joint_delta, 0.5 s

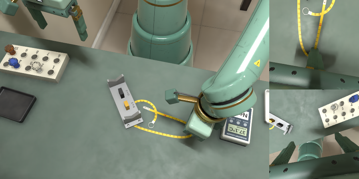R joints 71 30 -109 96 -133 76 -128, 387 -139 171, 0 0 -100, 0 -100 0, 110. L joints 34 14 -39 39 66 -73 -68, 454 231 16, -1 -17 -99, -100 10 -1, 0. Torso joints 538. Camera 688 206 586, -43 -23 -87, -38 92 -6

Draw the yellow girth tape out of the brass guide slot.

L501499500497498502500522
